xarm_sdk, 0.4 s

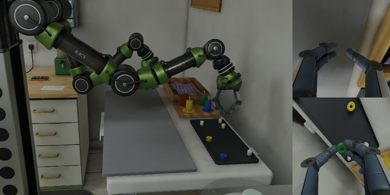R 772 -268 104, -1 0 -100, -87 50 1, 11, tips 0 -15 145, 12 13 147, -12 13 147. L 530 121 80, 0 0 -100, 100 1 0, 19, tips 0 18 145, 12 -17 146, -12 -17 146. Base. Camera 342 -1245 513, 12 93 -34, 99 -12 2
right.set_servo_cartesian([772.1, -268.0, 103.9, 179.5, -0.3, -119.8])
right.set_gripper_position(77)
right.move_thumb(0.0, -15.3, 145.0)
right.move_index(11.5, 13.2, 146.6)
right.move_middle(-11.5, 13.4, 146.7)
left.set_servo_cartesian([530.2, 121.4, 80.1, 179.9, -0.1, 90.7])
left.set_gripper_position(125)
left.move_thumb(0.0, 18.4, 145.0)
left.move_index(11.5, -17.3, 146.1)
left.move_middle(-11.5, -17.3, 146.1)
base.move(0.0, 0.0, 0.0)

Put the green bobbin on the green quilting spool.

right.set_servo_cartesian([774.8, -184.6, 128.5, 178.9, -0.2, -119.8])
right.set_gripper_position(0)
right.move_thumb(0.0, -7.6, 142.3)
right.move_index(11.5, 7.1, 144.4)
right.move_middle(-11.5, 8.0, 144.4)
left.set_servo_cartesian([530.2, 121.7, 80.2, 179.9, -0.1, 90.7])
left.set_gripper_position(130)
left.move_thumb(0.0, 18.5, 145.0)
left.move_middle(-11.5, -17.3, 146.0)
